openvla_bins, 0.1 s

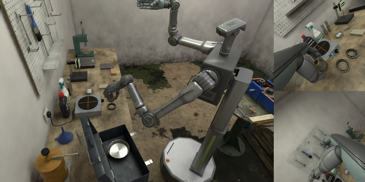R 62 -664 1310, -71 45 -54, -70 -48 52, 114, tips 18 -13 147, 25 124 148, 5 125 149, -15 125 145, -33 123 122. L -206 51 1420, -12 76 63, 98 20 -5, 44, tips 18 -23 148, 29 -86 149, 8 -85 149, -12 -51 67, -26 -50 60. Camera 1125, 5 -78 -62

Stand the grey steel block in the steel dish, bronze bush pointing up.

128 128 128 128 128 128 255 128 128 128 128 128 128 128 128 128 128 128 128 128 128 128 132 140 114 128 128 128 66 128 128 128 128 128 128 128 128 128 128 128 128 128 128 128
